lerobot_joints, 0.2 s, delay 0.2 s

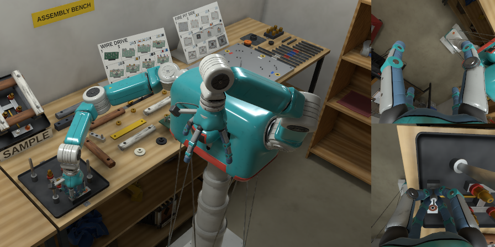R joints 60 46 -61 76 -107 84 -8, 539 -292 45, 2 -2 -100, -69 -73 0, 10, tips 0 -11 123, 12 0 123, 0 12 123, -11 0 123. L joints 140 53 -102 59 -47 116 -54, 434 236 576, 0 0 -100, 0 -100 0, 126, tips 0 73 123, 73 0 123, 0 -73 123, -73 0 123. Torso joints 517. Base. Camera 1055 687 1240, -60 -51 -62, -68 73 6
{"right_j1.pos": 60.1, "right_j2.pos": 46.4, "right_j3.pos": -61.3, "right_j4.pos": 75.5, "right_j5.pos": -106.8, "right_j6.pos": 83.9, "right_j7.pos": -8.1, "right_grip.pos": 8, "right_thumb_x.pos": 0.0, "right_thumb_y.pos": -11.3, "right_thumb_z.pos": 122.5, "right_index_x.pos": 12.3, "right_index_y.pos": 0.0, "right_index_z.pos": 123.2, "right_middle_x.pos": 0.0, "right_middle_y.pos": 11.7, "right_middle_z.pos": 123.2, "right_ring_x.pos": -10.6, "right_ring_y.pos": 0.0, "right_ring_z.pos": 123.1, "left_j1.pos": 139.5, "left_j2.pos": 53.4, "left_j3.pos": -101.7, "left_j4.pos": 59.0, "left_j5.pos": -46.6, "left_j6.pos": 115.6, "left_j7.pos": -54.1, "left_grip.pos": 100, "left_thumb_x.pos": 0.0, "left_thumb_y.pos": 72.7, "left_thumb_z.pos": 123.1, "left_index_x.pos": 72.8, "left_index_y.pos": 0.0, "left_index_z.pos": 123.1, "left_middle_x.pos": 0.0, "left_middle_y.pos": -72.8, "left_middle_z.pos": 123.1, "left_ring_x.pos": -72.8, "left_ring_y.pos": 0.0, "left_ring_z.pos": 123.1, "t1.pos": 516.9, "forward.pos": 0.0, "left.pos": 0.0, "turn_left.pos": 0.0}

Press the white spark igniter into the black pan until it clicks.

{"right_j1.pos": 60.2, "right_j2.pos": 46.5, "right_j3.pos": -61.3, "right_j4.pos": 75.6, "right_j5.pos": -106.7, "right_j6.pos": 84.0, "right_j7.pos": -8.0, "right_grip.pos": 21, "right_thumb_x.pos": 0.0, "right_thumb_y.pos": -20.3, "right_thumb_z.pos": 122.5, "right_index_x.pos": 21.3, "right_index_y.pos": 0.0, "right_index_z.pos": 122.7, "right_middle_x.pos": 0.0, "right_middle_y.pos": 21.5, "right_middle_z.pos": 122.8, "right_ring_x.pos": -20.5, "right_ring_y.pos": 0.0, "right_ring_z.pos": 122.5, "left_j1.pos": 139.5, "left_j2.pos": 53.4, "left_j3.pos": -101.7, "left_j4.pos": 59.0, "left_j5.pos": -46.6, "left_j6.pos": 115.6, "left_j7.pos": -54.1, "left_grip.pos": 100, "left_thumb_x.pos": 0.0, "left_thumb_y.pos": 72.7, "left_thumb_z.pos": 123.1, "left_index_x.pos": 72.8, "left_index_y.pos": 0.0, "left_index_z.pos": 123.1, "left_middle_x.pos": 0.0, "left_middle_y.pos": -72.8, "left_middle_z.pos": 123.1, "left_ring_x.pos": -72.8, "left_ring_y.pos": 0.0, "left_ring_z.pos": 123.1, "t1.pos": 516.9, "forward.pos": 0.1, "left.pos": 0.0, "turn_left.pos": 0.0}
